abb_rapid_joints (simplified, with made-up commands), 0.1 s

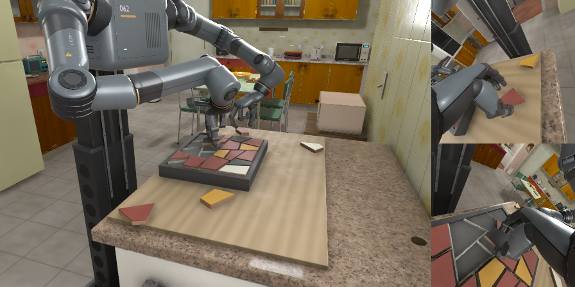R joints 38 38 -55 113 87 -75 -63, 380 24 81, 0 9 -100, -64 77 7, 38, tips 17 19 124, 26 72 124, 6 75 125, -13 42 57. L joints 10 75 -31 116 105 -83 -100, 349 294 52, -2 -1 -100, 64 76 -2, 48, tips 17 -15 123, 26 -79 125, 6 -79 124, -13 -40 67. Torso joints 881. Base. Camera 847 -752 414, -47 80 -36, 86 51 2
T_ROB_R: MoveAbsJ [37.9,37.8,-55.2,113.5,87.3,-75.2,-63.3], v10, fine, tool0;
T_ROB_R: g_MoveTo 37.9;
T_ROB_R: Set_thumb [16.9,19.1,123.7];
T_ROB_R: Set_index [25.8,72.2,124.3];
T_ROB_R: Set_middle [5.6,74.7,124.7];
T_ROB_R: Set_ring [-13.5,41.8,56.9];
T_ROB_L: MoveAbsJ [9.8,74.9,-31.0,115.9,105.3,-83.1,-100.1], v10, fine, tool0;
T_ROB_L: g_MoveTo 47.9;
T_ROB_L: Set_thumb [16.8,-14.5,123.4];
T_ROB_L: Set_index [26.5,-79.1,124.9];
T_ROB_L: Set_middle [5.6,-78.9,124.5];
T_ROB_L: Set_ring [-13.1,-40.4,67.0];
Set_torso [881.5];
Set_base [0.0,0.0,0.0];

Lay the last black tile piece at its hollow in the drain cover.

T_ROB_R: MoveAbsJ [40.4,36.3,-56.6,111.2,87.5,-78.1,-62.9], v100, fine, tool0;
T_ROB_R: g_MoveTo 23.3;
T_ROB_R: Set_thumb [17.8,32.5,121.1];
T_ROB_R: Set_index [25.9,66.6,123.3];
T_ROB_R: Set_middle [5.6,66.8,122.8];
T_ROB_R: Set_ring [-13.2,41.0,57.3];
T_ROB_L: MoveAbsJ [9.8,74.4,-31.4,115.0,104.9,-83.1,-100.7], v40, fine, tool0;
T_ROB_L: g_MoveTo 48.1;
T_ROB_L: Set_thumb [16.6,-14.7,123.5];
T_ROB_L: Set_index [26.6,-79.0,124.9];
T_ROB_L: Set_middle [5.6,-78.5,124.6];
T_ROB_L: Set_ring [-13.2,-39.7,66.3];
